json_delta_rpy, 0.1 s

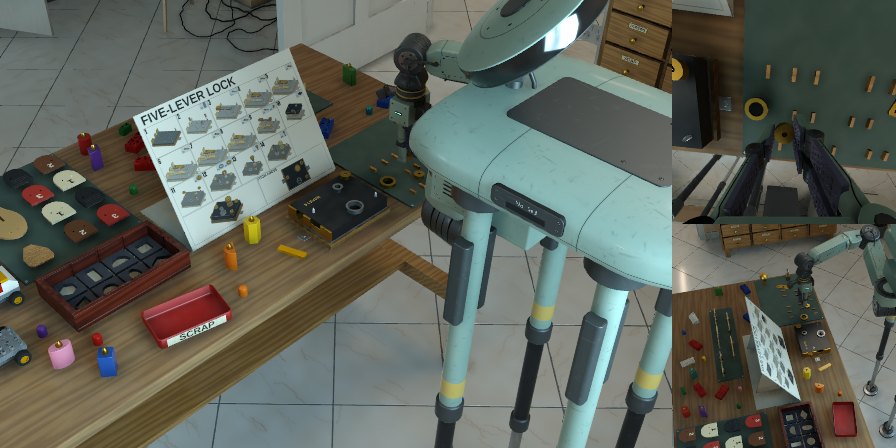R 553 -225 878, 0 1 -100, 12 -99 -1, 23. Base. Camera -488 1015 1960, 56 -54 -63, -70 -71 0

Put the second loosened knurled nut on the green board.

{"arm": {"position": {"x": -0.7, "y": -13.3, "z": -1.7}, "rotation": {"roll": -0.1, "pitch": 0.2, "yaw": -10.6}, "grip": 0.12}}
